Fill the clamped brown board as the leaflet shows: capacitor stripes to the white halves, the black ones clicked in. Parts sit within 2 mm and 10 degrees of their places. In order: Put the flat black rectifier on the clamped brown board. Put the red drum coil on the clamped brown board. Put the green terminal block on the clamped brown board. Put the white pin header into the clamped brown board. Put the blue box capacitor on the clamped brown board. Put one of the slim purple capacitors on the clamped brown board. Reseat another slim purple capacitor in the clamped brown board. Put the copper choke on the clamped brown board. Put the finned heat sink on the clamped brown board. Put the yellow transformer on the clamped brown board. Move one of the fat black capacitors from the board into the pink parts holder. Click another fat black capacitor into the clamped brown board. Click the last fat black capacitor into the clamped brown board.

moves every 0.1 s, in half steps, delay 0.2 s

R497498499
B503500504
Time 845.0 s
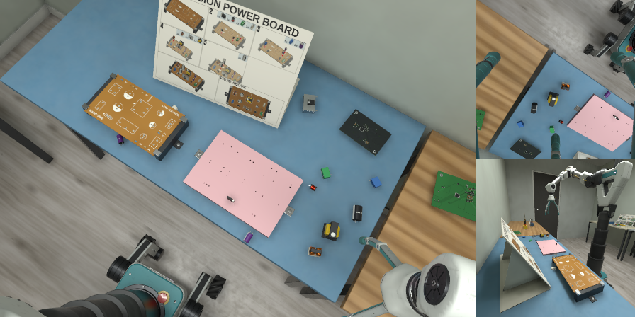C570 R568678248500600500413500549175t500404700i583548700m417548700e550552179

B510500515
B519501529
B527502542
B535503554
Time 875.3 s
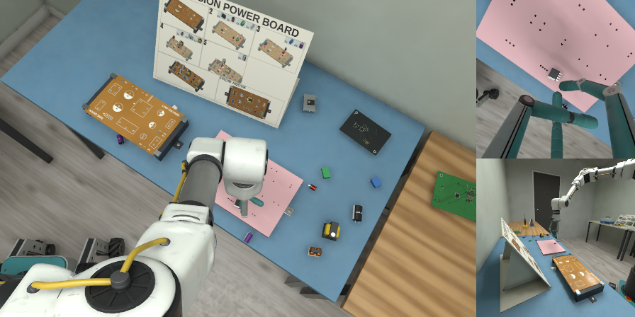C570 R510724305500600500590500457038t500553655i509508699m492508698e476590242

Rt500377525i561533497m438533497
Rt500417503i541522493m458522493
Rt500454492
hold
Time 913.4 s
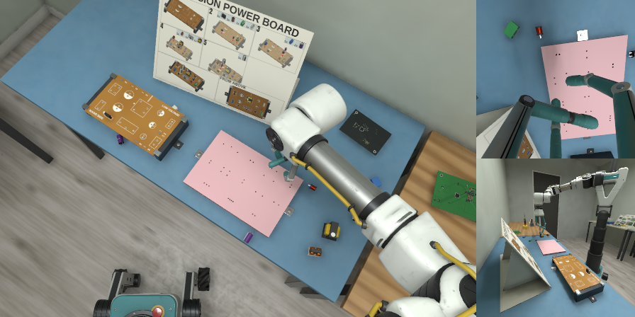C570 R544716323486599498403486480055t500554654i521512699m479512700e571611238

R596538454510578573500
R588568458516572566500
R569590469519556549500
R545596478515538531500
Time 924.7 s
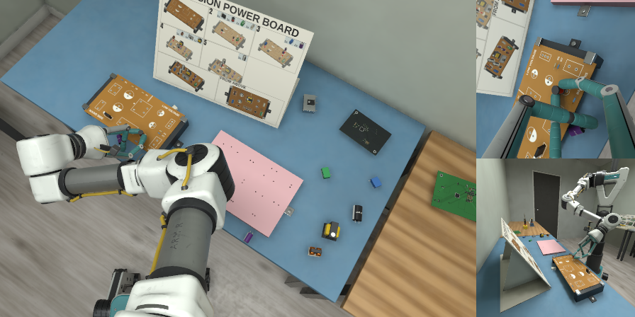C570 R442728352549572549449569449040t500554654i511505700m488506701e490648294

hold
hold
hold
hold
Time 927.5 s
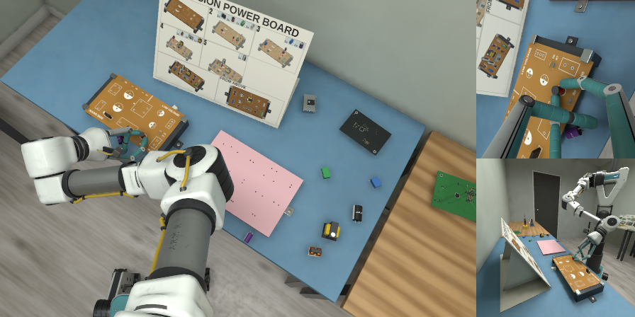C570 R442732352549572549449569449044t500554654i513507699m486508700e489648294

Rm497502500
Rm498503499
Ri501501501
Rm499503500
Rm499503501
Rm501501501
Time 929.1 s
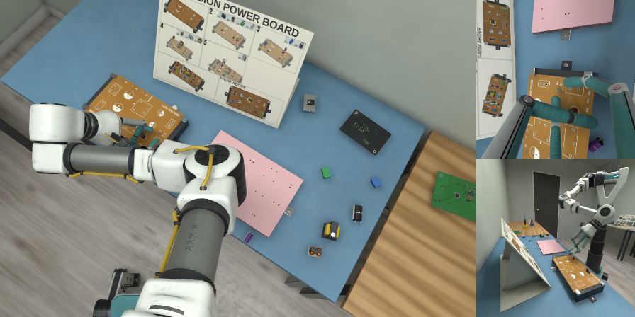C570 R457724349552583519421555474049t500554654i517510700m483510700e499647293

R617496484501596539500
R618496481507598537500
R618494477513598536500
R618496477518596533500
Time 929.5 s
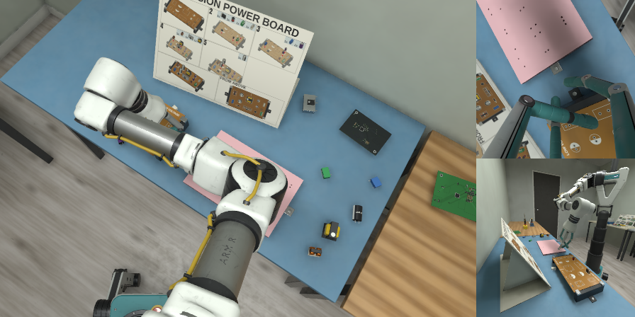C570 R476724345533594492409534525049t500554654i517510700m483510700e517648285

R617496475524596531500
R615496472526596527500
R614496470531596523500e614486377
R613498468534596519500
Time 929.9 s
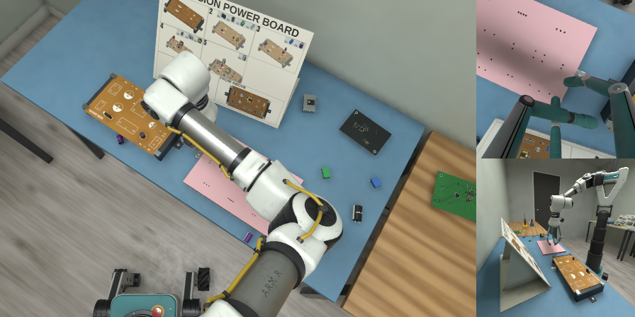C570 R493725341511599491430514570049t500554654i517510700m483510700e532649273

R611498467537596513500
R606498467539596508500
R604498468541596503500
R601500470540596496500
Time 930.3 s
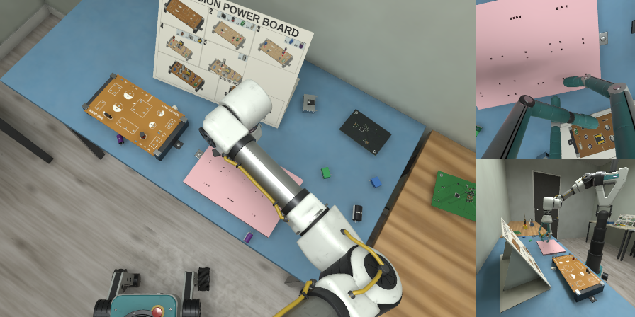C570 R515725337500599513489487599050t500554654i517510700m483510700e554646245

R599500470538596491500
R597502471538596486500
R596502474534596479500
R597504476532596474500
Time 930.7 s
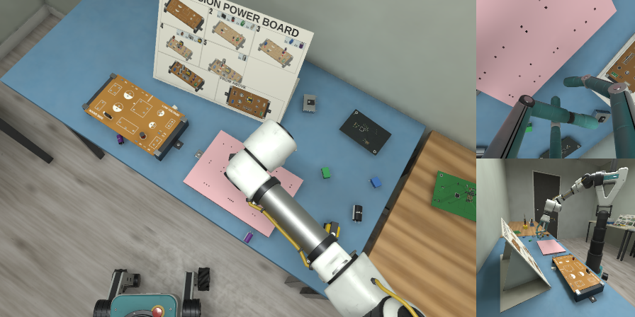C570 R534725333517594531542465583050t500554654i517510700m483510700e560644229

R594510479527598469500
R595522481524596466500e433578519
R583542484518586467500e425576538
R569556487512572470500e427566546
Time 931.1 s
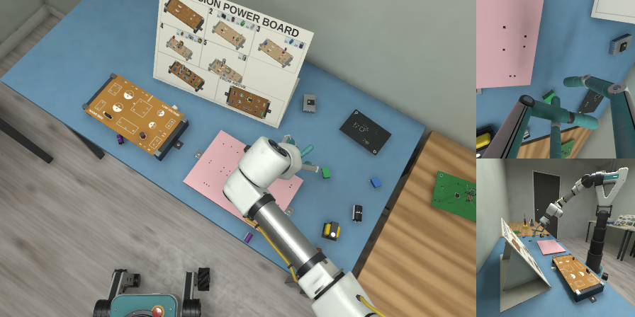C570 R554726329549583527572444541050t500554654i517510700m483510700e552655226

R540546492506546480500
hold
R504504498
hold
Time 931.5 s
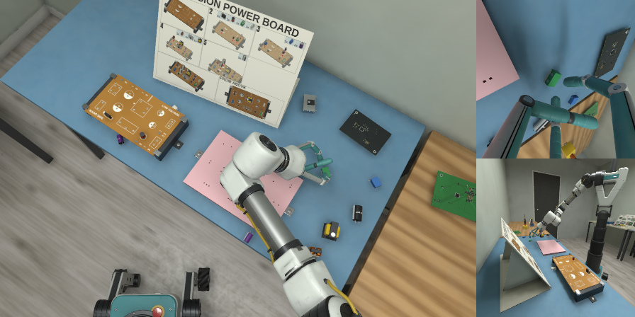C570 R564734327565575512573433514050t500554654i517510700m483510700e543663232

hold
Ri508504500m492505500
hold
hold
hold
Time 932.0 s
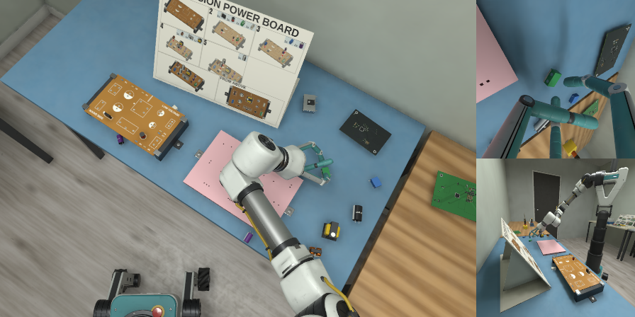C570 R565734327566574512573433513055t500554654i521512700m479512700e542664233

hold
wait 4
R508526498502502499500
R516554501
R516562501
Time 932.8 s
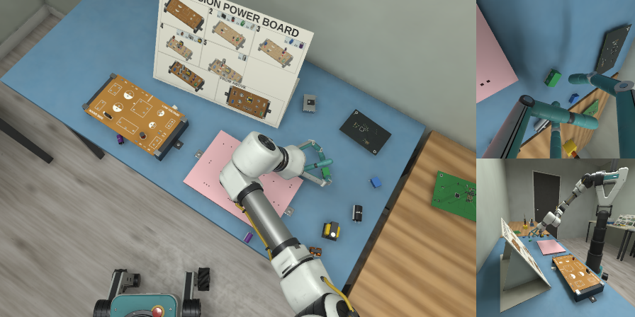C570 R565734327566574512573433513062t500554654i525514700m475515700e542664233

R512546501500502500500
R506524499
hold
hold
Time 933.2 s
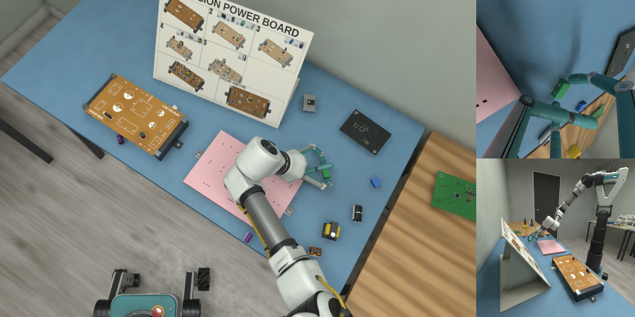C570 R568744327567574511573433512062t500554654i525514700m475515700e539667234

R499498498
hold
Ri496498500m503498500
hold
Rm503498500
Ri496498500m504498500
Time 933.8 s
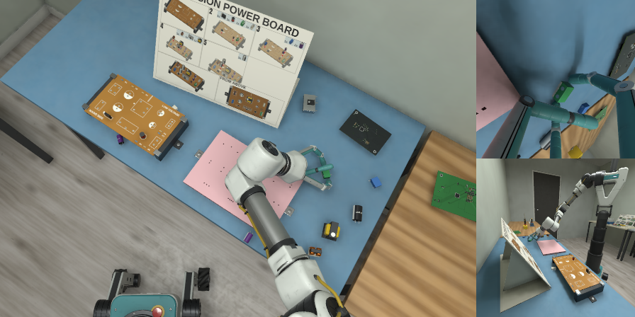C570 R568745327566574511573433512059t500554654i524513700m476514700e539667234

Ri496498500m504498500
Ri496498500m504498500
Ri496498499
Ri495498499m505497499
Ri494498499
Rm506497498
Ri493498498
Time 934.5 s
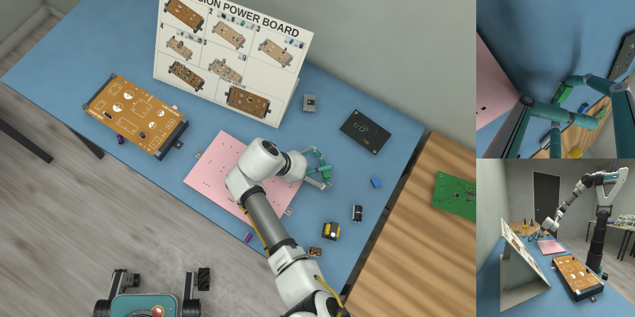C570 R568745327567574511573433512053t500554654i520511700m480511700e539667234

Rm507498498
hold
hold
R497486499
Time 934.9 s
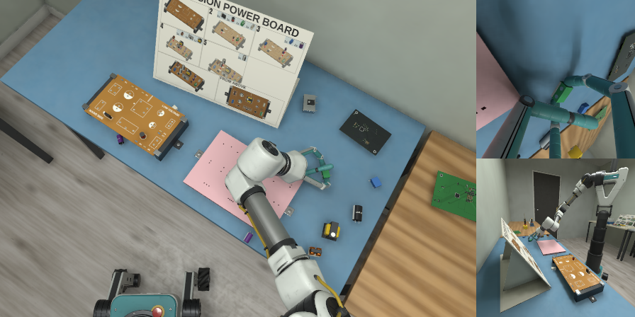C570 R568745327567574511573433512053t500554654i519511700m480510700e539667234

R497474499
R499464498
R498464496
R499474498
hold
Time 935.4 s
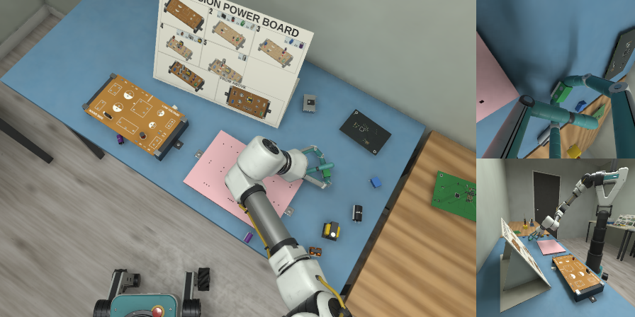C570 R568741327566574511573433512052t500554654i519510700m480510700e540666233

hold
R499496498
hold
R498492496501494502500e516488492
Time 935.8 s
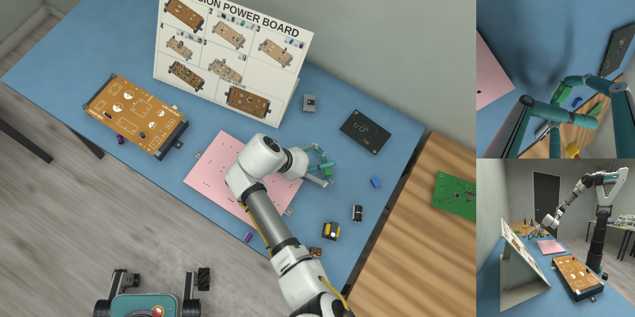C570 R568739327566574511573433512052t500554654i519510700m480510700e540666233

R494470487497466512500e563450455
R490446478492434524500e612398420
R484442472485410534500
R478454473479402535500
R475468476473400533500
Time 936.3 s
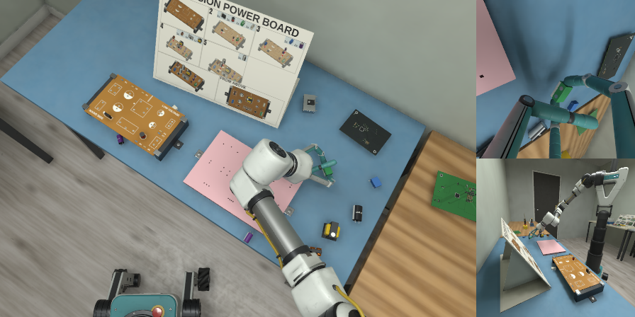C570 R567734326556580523573439531052t500554654i519510700m480510700e555652223

R475472481470398530500
R476474483466398525500
R477476484463400520500
R476482487460400515500
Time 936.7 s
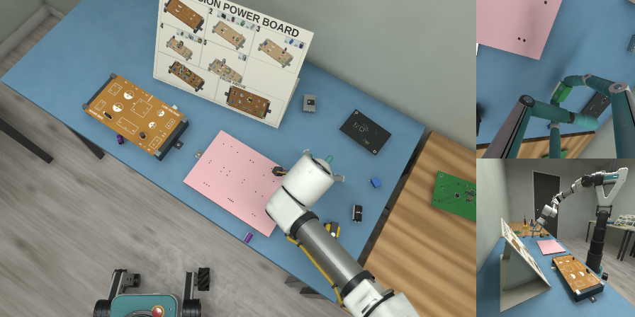C570 R561730323522592533548461578052t500554654i519510700m480510700e570625219

R474488488460400508500
R470492488459400502500
R467496487458400496500
R464496489459398489500
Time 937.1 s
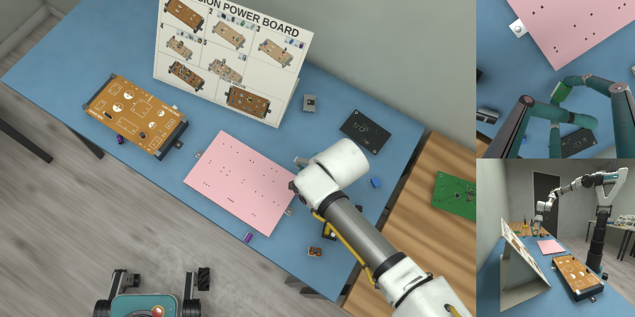C570 R556728319500599516496484599052t500554654i519510700m480510700e571621225

R463496487463398482500
R462496485466400474500
R461496483470400470500
R460498481475400466500
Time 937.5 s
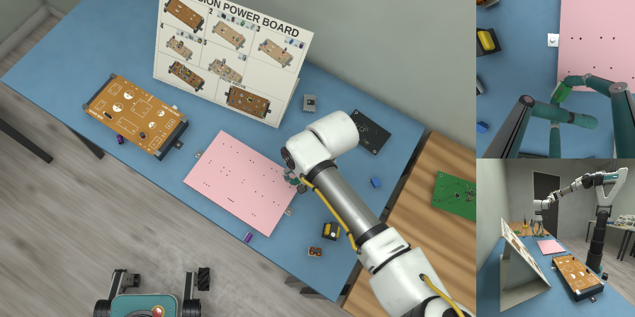C570 R551728316505600493439508579052t500554654i519510700m480510700e566631236

R461500479480400463500
R459502475485402460500
R460502472492402460500
R461504470498402459500
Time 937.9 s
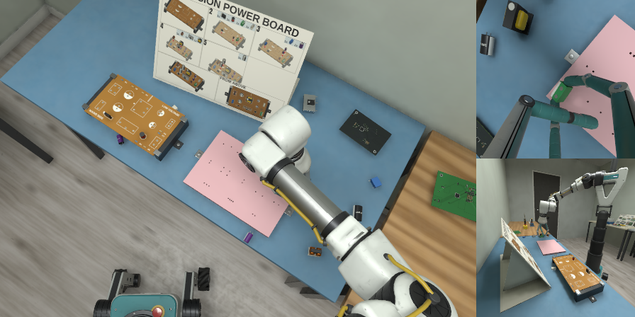C570 R546728313531594490410533528052t500554654i519510700m480510700e562636240

R464506466504400458500
R466508465511400459500
R468508466518400463500
R471512467524400466500
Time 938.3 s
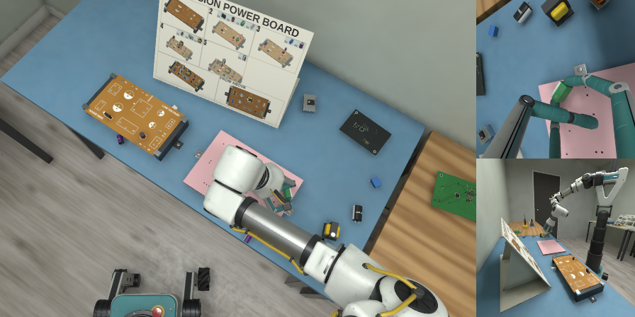C570 R541729309553583515421555474052t500554654i519510700m480510700e562638236

R473518466524406471500
R481526474517432481500
R489530485
R496522495
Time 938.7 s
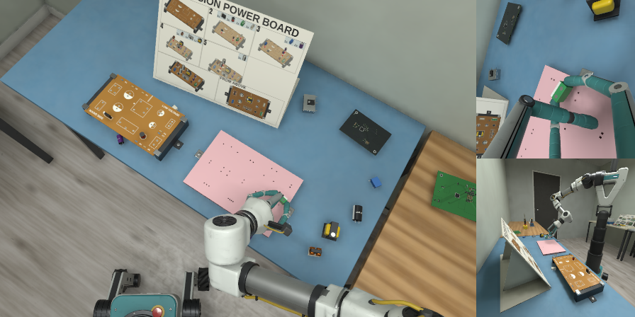C570 R536730306548568555458573446052t500554654i519510700m480510700e566633226

hold
hold
hold
hold
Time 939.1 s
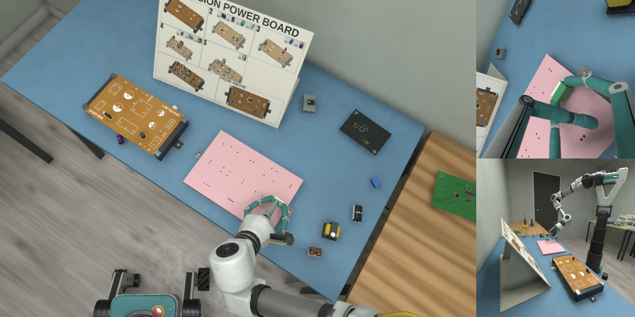C570 R535734306544566561465575444052t500554654i519510700m480510700e566634225

hold
hold
R498500501498498505500
R499502503497498508500
R499504503496498506500
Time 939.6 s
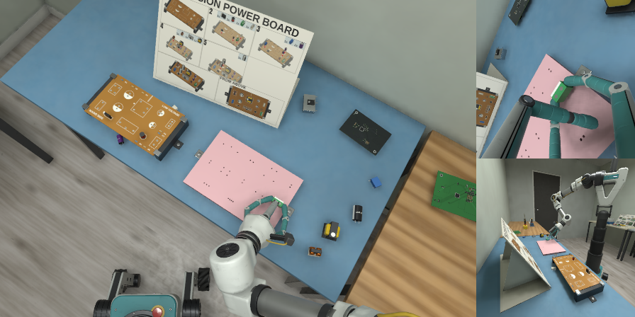C570 R535734306543566561464575444052t500554654i519510700m480510700e566633225

R498508501
hold
hold
hold
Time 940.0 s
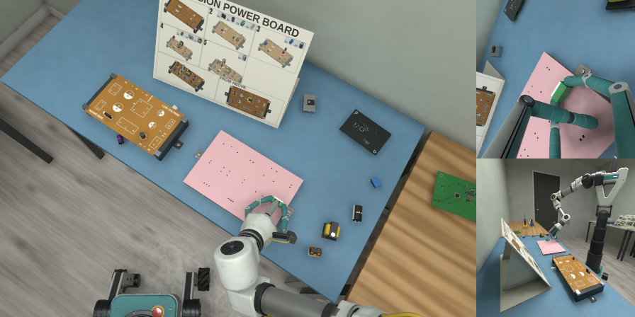C570 R535736306541568560463573443052t500554654i519510700m480510700e567632225

hold
R497502499
R497506499
hold
R499502498
hold
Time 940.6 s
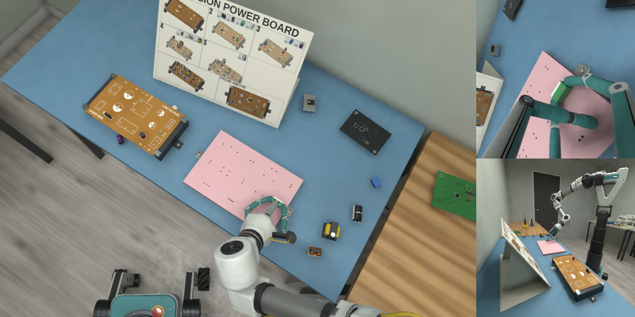C570 R535737306541568560463573443052t500554654i519510700m480510700e566633225

hold
Ri503502500m497502500
hold
Ri502502499m498502499
Ri503502499m497502499
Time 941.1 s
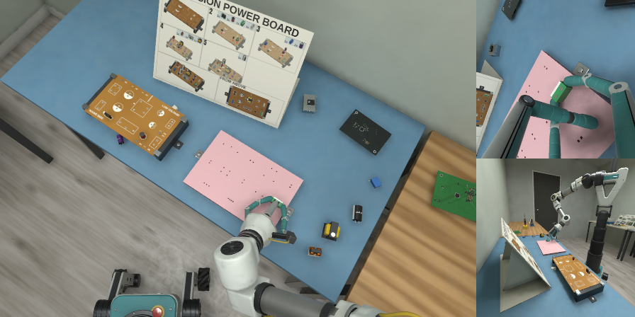C570 R535737306541568560463573443054t500554654i520510700m479510699e566633225

Ri504503500m497503500
Ri503502501
hold
hold
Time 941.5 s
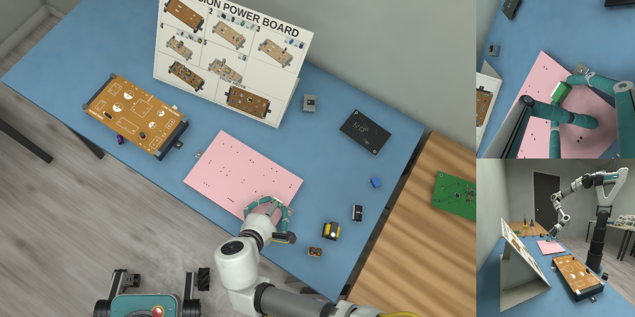C570 R535737306541568560463573443060t500554654i524514699m475513699e566633225

hold
R497480499
R497460499498504501500
R496432506491526509500
R494418510480552518500e506476531
R492424511475572527500
